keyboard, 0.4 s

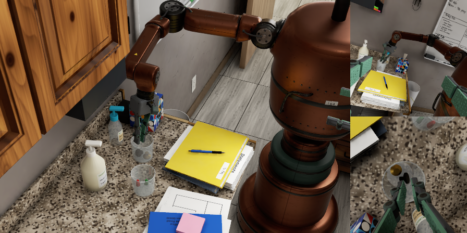R -125 1097 1206, -14 98 -16, -71 -21 -68, 14. L 491 795 1029, -86 7 51, 51 -8 86, 138. Camera 1192, 1 63 77, 100 -1 0

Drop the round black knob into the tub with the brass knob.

R> d45 r34 s3 k1 j4
